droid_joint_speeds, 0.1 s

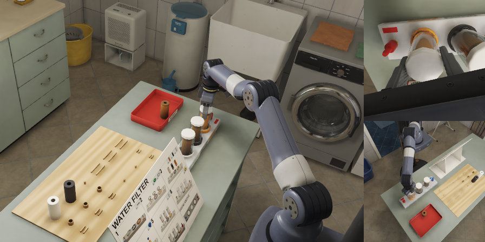R joints 42 70 31 0 79 126, 545 -442 129, 0 0 -100, -21 98 0, 55. Torso joints 592. Base. Camera 155 884 1198, 27 -72 -64, -90 -43 10

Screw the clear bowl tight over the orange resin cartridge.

[0.00, 0.03, -0.06, 0.01, 0.07, 1.98, 0.59, 0.000, 0.000, 0.000, 0.00]
